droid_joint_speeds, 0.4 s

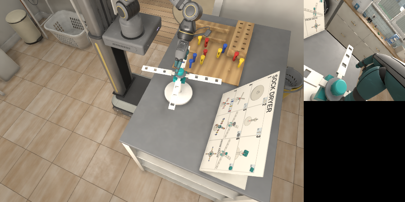R joints 19 19 -4 91 -39 64 89, 454 -266 1082, 1 0 -100, -10 -100 0, 61, tips 12 -10 103, 13 89 104, 5 37 64. Torso joints 587. Base. Camera 595 -787 1717, -26 43 -87, 91 40 -7

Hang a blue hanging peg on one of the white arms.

[-0.11, -0.16, 0.01, 0.14, -0.04, 0.08, 0.23, 0.26, 0.001, 0.007, 0.001, 0.001, -0.006, 0.002, 0.000, 0.001, -0.003, 0.000, 0.000, 0.000, 0.000]
